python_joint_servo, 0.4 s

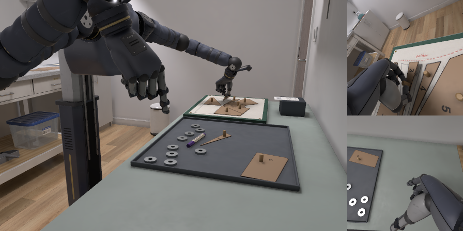R joints 10 68 19 100 84 -101 35, 426 -456 255, -26 48 -84, 88 -23 -41, 72, tips 15 -12 123, 15 106 124, 6 44 75, -10 40 66, -21 39 60. L joints 46 74 -64 76 56 -96 134, 389 646 43, 0 0 -100, 65 -76 0, 2, tips 17 -33 106, 18 -57 108, 6 -44 71, -10 -40 63, -22 -40 58. Torso joints 714. Base. Camera 687 -977 363, -34 90 -26, 94 35 0
right.servo_j([0.177, 1.182, 0.327, 1.751, 1.462, -1.761, 0.604])
right.gripper.move(0.072)
right.move_thumb(0.015, -0.012, 0.123)
right.move_index(0.015, 0.106, 0.124)
right.move_middle(0.006, 0.044, 0.075)
right.move_ring(-0.010, 0.040, 0.066)
right.move_little(-0.021, 0.039, 0.060)
left.servo_j([0.796, 1.294, -1.123, 1.322, 0.977, -1.668, 2.340])
left.gripper.move(0.002)
left.move_thumb(0.017, -0.033, 0.106)
left.move_index(0.018, -0.057, 0.108)
left.move_middle(0.006, -0.044, 0.071)
left.move_ring(-0.010, -0.040, 0.063)
left.move_little(-0.022, -0.040, 0.058)
torso.move(0.714)
base.move(0.000, 0.000, 0.000)

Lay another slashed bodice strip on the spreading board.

right.move_middle(0.006, 0.043, 0.075)
left.servo_j([0.788, 1.279, -1.128, 1.306, 0.966, -1.659, 2.342])
left.gripper.move(0.000)
left.move_thumb(0.017, -0.034, 0.106)
left.move_index(0.018, -0.055, 0.108)
left.move_middle(0.006, -0.043, 0.072)
left.move_little(-0.021, -0.039, 0.057)
